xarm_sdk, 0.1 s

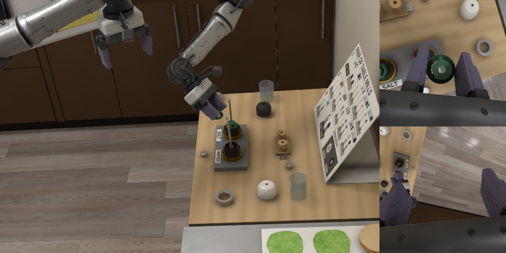R 524 34 1463, 0 0 -100, 0 -100 0, 94. L 306 356 1056, 58 40 -71, 57 -82 0, 37. Base. Camera 1762 -337 2127, -76 31 -57, 44 89 -11
right.set_servo_cartesian([524.4, 33.8, 1462.8, -180.0, 0.0, 0.0])
right.set_gripper_position(850)
left.set_servo_cartesian([306.1, 356.2, 1055.9, -179.8, -44.9, 34.4])
left.set_gripper_position(336)
base.move(0.0, 0.0, 0.0)

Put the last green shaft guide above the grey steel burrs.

left.set_servo_cartesian([278.0, 372.8, 1056.8, -179.6, -45.0, 34.4])
left.set_gripper_position(254)
base.move(0.1, 0.0, 0.0)
